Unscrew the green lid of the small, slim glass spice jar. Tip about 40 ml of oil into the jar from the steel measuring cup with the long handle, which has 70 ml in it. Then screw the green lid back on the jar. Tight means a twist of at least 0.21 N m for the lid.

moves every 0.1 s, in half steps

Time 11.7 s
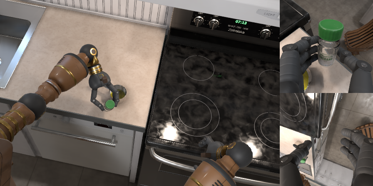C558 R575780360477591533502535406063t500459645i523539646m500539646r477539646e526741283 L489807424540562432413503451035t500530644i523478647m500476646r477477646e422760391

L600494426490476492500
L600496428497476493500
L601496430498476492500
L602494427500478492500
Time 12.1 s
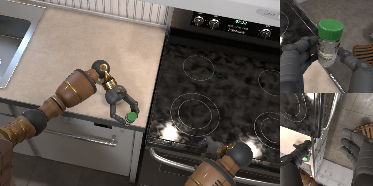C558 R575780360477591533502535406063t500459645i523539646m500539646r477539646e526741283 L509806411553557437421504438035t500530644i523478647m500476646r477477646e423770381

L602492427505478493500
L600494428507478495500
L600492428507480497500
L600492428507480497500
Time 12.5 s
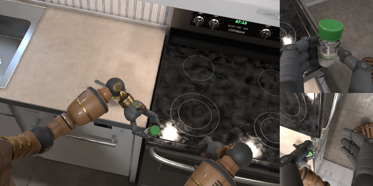C558 R575780360477591533502535406063t500459645i523539646m500539646r477539646e526741283 L534805393565556449434509426035t500530644i523478647m500476646r477477646e430778368

L600492428507480497500
L598492428509480496500
L597490431509480496500
L588492436509482496500
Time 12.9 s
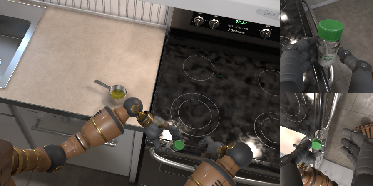C558 R575780360477591533502535406063t500459645i523539646m500539646r477539646e526741283 L556803378573557463446516417035t500530644i523478647m500476646r477477646e443780352

L569492448507486497500
L536494473506492499500
R498498500 L507496493
L496498501
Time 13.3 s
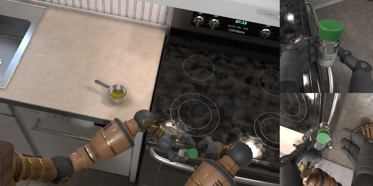C558 R575780360477591533502535406063t500459645i523539646m500539646r477539646e526741283 L565802372576558471452520415035t500530644i523478647m500476646r477477646e449780343

R500498498
Lt500470489m500520493
L504500497
L505498495
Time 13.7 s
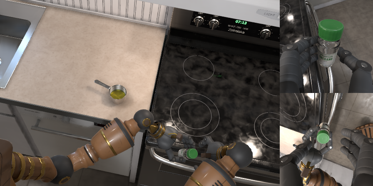C558 R575780359477591533502535406063t500459645i523539646m500539646r477539646e526742283 L566803372576558470452520415035t500530644i523478647m500476646r477477646e449779344

L510496490500496500500
L515496485
L508498490502498500500
hold
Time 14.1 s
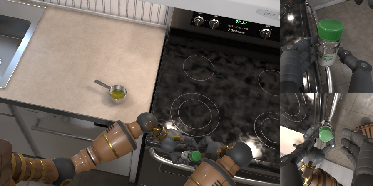C558 R575780360477591533502535406063t500459645i523539646m500539646r477539646e526742283 L568802369577558472453520414035t500530644i523478647m500476646r477477646e451779341

L500500500
hold
Rt500505500i500495500m500495500r500495500
R498502502
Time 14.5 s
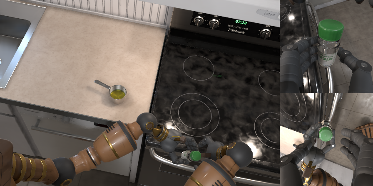C558 R575780360477591533502535406062t500459645i523539646m500539646r477539646e526742283 L569803370577558472453520414035t500530644i523478647m500476646r477477646e451779341

R496506503t500505500i500495500m500495500r500495500
R493516505t500505500i500495500m500495500r500495500
R492526510502502500500t500505500i500495500m500495500r500495500 L500496498500498502500
R491532516t500505500i500495500m500495500r500495500 L500498502
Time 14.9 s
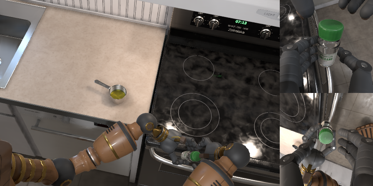C558 R574784361477591534502535406050t500465645i523532646m500532646r477532646e525742283 L568802369576559473454520414035t500530644i523478647m500476646r477477646e451779341

R491530516t500505500i500495500m500495500r500495500
R494520511t500505500i500495500m500495500r500495500
R495510505t500505500i500495500m500495500r500495500
R496504501t500505500i500495500m500495500r500495500
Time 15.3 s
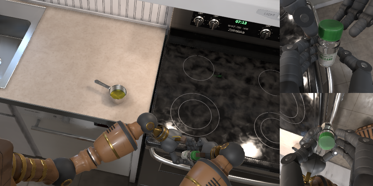C558 R573789364477591534501535406040t500470645i523527646m500527647r477527646e525742284 L569802370576559473454520414035t500530644i523478647m500476646r477477646e451779341

R498500498t500505500i500495500m500501500r500495500
R500500498t500505500i500495500m500501500r500495500
R500500498t500501500i500495500r500495500 L500498498
Rt500499500i500495500r500495500
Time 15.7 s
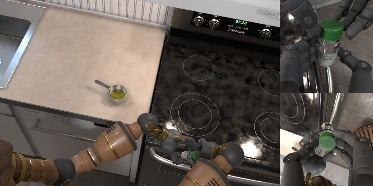C558 R573789363477591534501535407037t500474645i523521646m500528647r477521646e525742284 L569802369576559473454520414035t500530644i523478647m500477646r477477646e451779341

Ri500495500r500495500
Ri500495500r500495500
Ri500495500r500495500
Ri500495500r500495500
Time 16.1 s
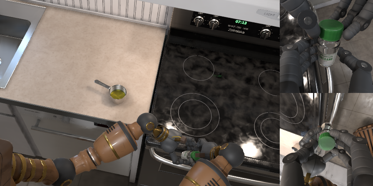C558 R573789363477591534501535406038t500473645i523516647m500528647r477515646e524743284 L569802369576559473454520414035t500530644i523478647m500477646r477477646e451779341

Ri500495500r500495500
Ri500501500r500495500
Rt500503499i500499499m500499499r500499499
R498498500t500516495i500492497m500492498r500494497
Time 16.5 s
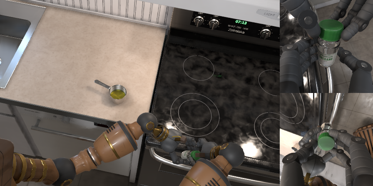C558 R573789364477591534501535406038t500472645i523514647m500528646r477512647e524743284 L568802370576559473454520413035t500530644i523478647m500477646r477477646e451779341

Rt500524491i500487495m500488497r500490495
R500498498r500489496 L500498498
Ri500488495m500488497
R502500500i500487495
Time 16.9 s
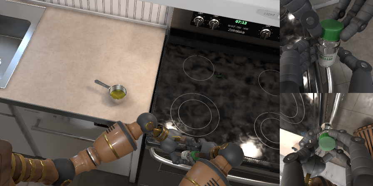C558 R573789363477591534501535406033t500476644i523513646m500526646r477511646e524743284 L568802369576559473454520414035t500530644i523478647m500477646r477477646e451779341

Rt500521492m500487497r500490496
hold
L498498498
L498500500
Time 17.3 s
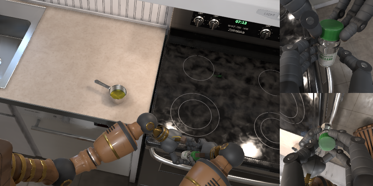C558 R573789363477591534501535406033t500476644i523513646m500526646r477511646e525742284 L569802369576559473454520414035t500530644i523478647m500477646r477477646e451779341

R498496500 L498500498
L498498498
hold
Rt500523491i500487495m500486497
hold
Rr500489496
R500498498502498498500i500486495m500485496
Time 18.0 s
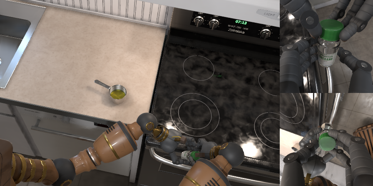C558 R573789363477591534501535406032t500476644i523513646m500526646r477511646e524742284 L568802369576559473454520414035t500530644i523478647m500477646r477477646e451779341

R500498498502494498500
R498498500503486495500
R498496498506476491500t500526489i500485493m500484495r500488494
R498498498511460486500t500528487i500483492m500482494r500487494 L498498498
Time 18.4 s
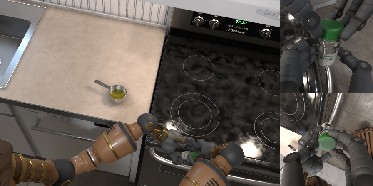C558 R573789363478591534512537408032t500476644i523513647m500526646r477510646e524743284 L568802369576559473454520414036t500530645i523478647m500477646r477477646e451779340

R498500502514442479500 L498500500i500517494r500516495
R498500502519426472500
R498498502522414467500i500484493
R498498498524408465500
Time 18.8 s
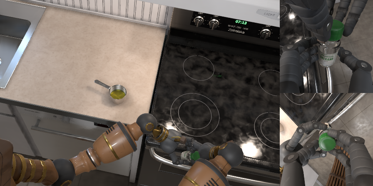C558 R572789363478591534563540433032t500477644i523511646m500526646r477510646e524743284 L568802369576559474455520413035t500531645i523479646m500477646r477478646e451779340

R500496498524406465500
R500498498524406467500
R502498498524408467500
R502498498524408465500
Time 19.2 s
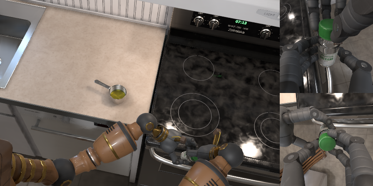C558 R572789363477591534597525498032t500477644i523511646m500526646r477510646e524744284 L568802369576559473454520413035t500530645i523479646m500477646r477478646e451779341

R502498498524408465500 L500498498
R500498500524408465500
R502498500522406465500
R502498500522406465500
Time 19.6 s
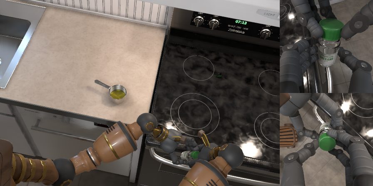C558 R572789363478591534582499557032t500477644i523511646m500526646r477510646e524744284 L568802369576559473454520413035t500530645i523479646m500477646r477478646e451779341

R502498500524408465500
R502498500524408465500
R502498500524408465500
R502498502522408465500
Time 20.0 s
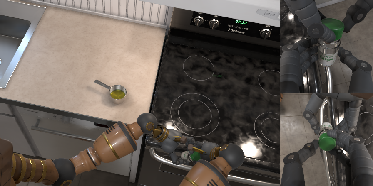C558 R573789363478591534514468594032t500477644i523511646m500526646r477510646e524744283 L568802369576559473454520413035t500530645i523479646m500477646r477478646e451779341

R500498502522408465500
R500496502524406465500
R500498502524406465500
R502498502524408465500
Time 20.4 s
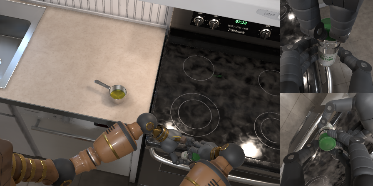C558 R573789363477591534443459571032t500477644i523511646m500526646r477510646e525743284 L568802369576559473454520413035t500530645i523479646m500477646r477477646e451779341

R500498500524408465500
R498496500524408465500 L497498496
R498496500523408463500
R502496500522410465500
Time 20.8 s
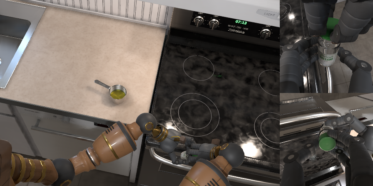C558 R572789363477591534404473509032t500477644i523511646m500526646r477510646e524743284 L568802369576559473454520413035t500530645i523479646m500477646r477477646e451779341

R502498502520414468500
R502496502517430474500
R500494500513452481500
R500492498508474488500t500527488i500486494m500481494
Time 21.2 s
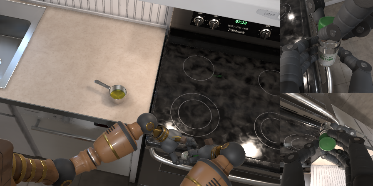C558 R573788363477591534410494457032t500477644i523511646m500526646r477510646e525742284 L569802369576559473454520414035t500530645i523479646m500477646r477477646e451779341

hold
L498498500
hold
hold
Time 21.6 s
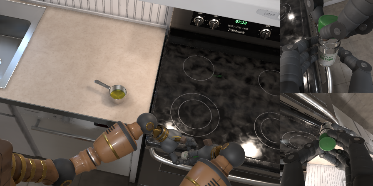C558 R573788363478591534412496453032t500477644i523511646m500526646r477510646e525743284 L568802369576559473454520414035t500530645i523479646m500477646r477477646e451779341

hold
R499492496
R501484494
R502476491506502499500
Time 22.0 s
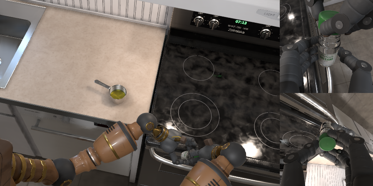C558 R573786362478591534412496453032t500477644i523511646m500526646r477510646e525743283 L568802369576559473454520414035t500530645i523479646m500477646r477477646e451779341

R500470488511504496500
R497466484519508494500 L493498503500500498500
R495462483525510491500 L482498512497498496500
R493464483527510491500 L460502526493496493500
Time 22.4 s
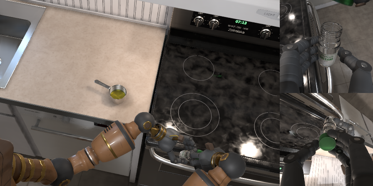C558 R573778359486586550409509459032t500477644i523511646m500526646r477510646e520754279 L566802371578557473455519413035t500530645i523479646m500477646r477477646e449780341

R489468486525508493500 L441502542488496490500
R492476489517506495500 L420506558486494489500
R495486495509504496500 L405506569488492488500t500469488i500515495m500520493r500516496
R498494498 L397508571488494488500
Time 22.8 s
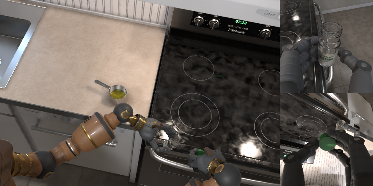C558 R572774358492580559408516465032t500477644i523511646m500526646r477510646e516762275 L548804384583548472461514409035t500530645i523479646m500477646r477477647e433785350

L399506570490494490500
L399506568490494492500
L399504566490494492500
R498498498m500480493 L397504567493494493500
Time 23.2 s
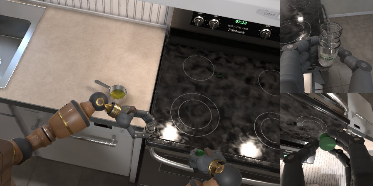C558 R572774357491580559408516465032t500477644i523511646m500526646r477510646e516763275 L526805399587541472466510407035t500530645i523479646m500477646r477477647e410786362

L397504569495494493500
L397504569495494493500
L397504569493494495500
L399502568493494495500
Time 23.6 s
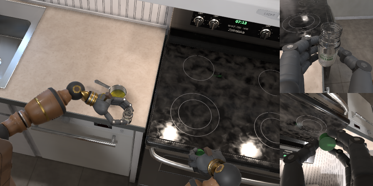C558 R572774358491580559408516465032t500477644i523511646m500526646r477510646e516762275 L503806415590536475471507405035t500530645i523479646m500477646r477477647e388778372

L398502564495494495500
L398504564495492495500
L398504564495492495500
L401508568495492495500
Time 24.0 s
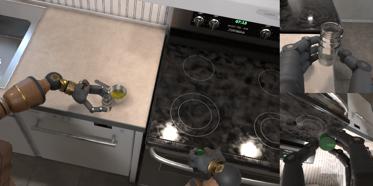C558 R572773358491580559408516465032t500477644i523511646m500526646r477510646e516762275 L481806430592532479476504403035t500530645i523479646m500477646r477477647e373767379

L403514569495492495500
L406518573495490497500
L410520574495488497500
L418522571495488497500
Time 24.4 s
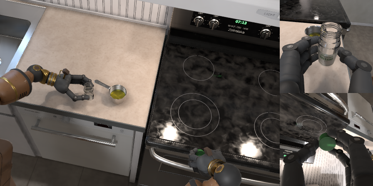C558 R572773358491580559408516465032t500477644i523511646m500526646r477510646e516762275 L460811446595529485484501401035t500530645i523479646m500477646r477477647e369761383

L430526562497490496500
L452532546498492498500
L473536530
L489532514500498500500
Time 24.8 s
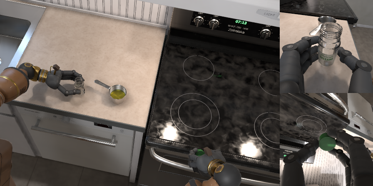C558 R572773358491580559408516465032t500477644i523511646m500526646r477510646e516763275 L451818455596527489489500401035t500530645i523479646m500477646r477477647e378762387

L498524502500498500500
L502514498
L500506498
hold
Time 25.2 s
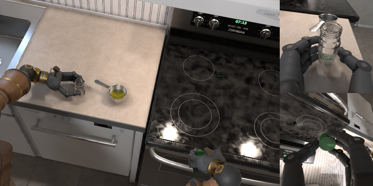C558 R572773357491580559408516465032t500477644i523511646m500526646r477510646e516762275 L451820455596527490490500401035t500530645i523479646m500477646r477477647e382763387

hold
hold
hold
hold
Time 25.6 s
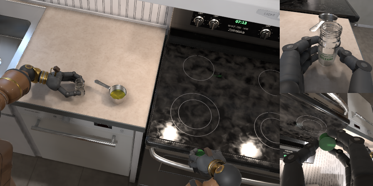C558 R572773357491580559408516465032t500477644i523511646m500526646r477510646e516762275 L451820455596527490489500401035t500530645i523479646m500477646r477477647e382763387

R500500502
hold
R498498502 L498504500
hold
